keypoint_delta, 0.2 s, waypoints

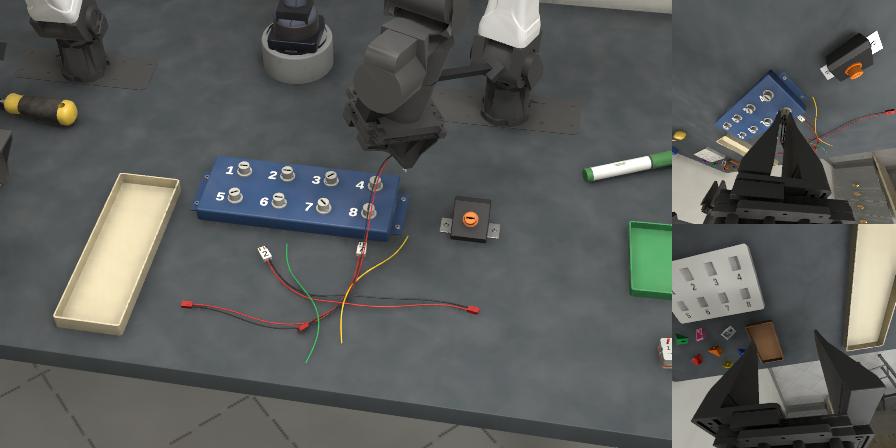R -449 884 942, 0 100 1, 98 0 -20, 75. L 57 910 975, -29 96 2, 41 14 -90, 10. Camera 1000, -2 72 69, 100 3 0

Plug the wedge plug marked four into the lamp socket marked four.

R500500500 L491510510476493512492497497
